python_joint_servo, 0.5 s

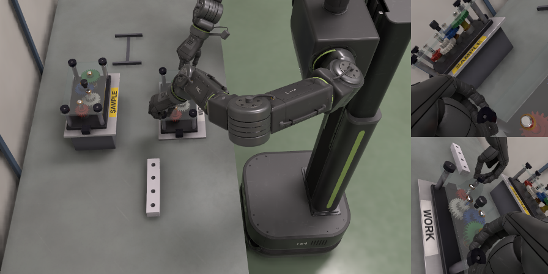R joints 108 47 -121 128 59 -42 53, 442 -84 95, -1 0 -100, 74 67 -1, 15, tips 8 25 104, 21 51 104, 5 55 105, -9 36 47, -18 35 42. L joints 108 36 -122 112 56 -54 83, 535 105 94, 0 1 -100, -99 15 0, 14, tips 19 -25 104, 22 -56 105, 4 -48 103, -9 -35 47, -18 -35 43. Torso joints 711. Base. Camera 457 999 1173, -3 -60 -80, -100 5 0
right.servo_j([1.884, 0.826, -2.105, 2.230, 1.022, -0.728, 0.931])
right.gripper.move(0.015)
right.move_thumb(0.008, 0.025, 0.104)
right.move_index(0.021, 0.051, 0.104)
right.move_middle(0.005, 0.055, 0.105)
right.move_ring(-0.009, 0.036, 0.047)
right.move_little(-0.018, 0.035, 0.042)
left.servo_j([1.892, 0.637, -2.125, 1.962, 0.973, -0.944, 1.442])
left.gripper.move(0.014)
left.move_thumb(0.019, -0.025, 0.104)
left.move_index(0.022, -0.056, 0.105)
left.move_middle(0.004, -0.048, 0.103)
left.move_ring(-0.009, -0.035, 0.047)
left.move_little(-0.018, -0.035, 0.043)
torso.move(0.711)
base.move(0.000, 0.000, 0.000)

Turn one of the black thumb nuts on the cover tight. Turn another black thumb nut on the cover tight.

right.servo_j([1.865, 0.821, -2.082, 2.247, 0.957, -0.794, 1.054])
right.gripper.move(0.000)
right.move_thumb(0.024, 0.069, 0.074)
right.move_index(0.016, 0.030, 0.093)
right.move_middle(0.004, 0.031, 0.092)
left.servo_j([1.894, 0.648, -2.130, 1.955, 0.988, -0.880, 1.349])
left.gripper.move(0.000)
left.move_thumb(0.016, -0.068, 0.077)
left.move_index(0.016, -0.028, 0.091)
left.move_middle(0.004, -0.033, 0.094)
left.move_little(-0.018, -0.035, 0.042)
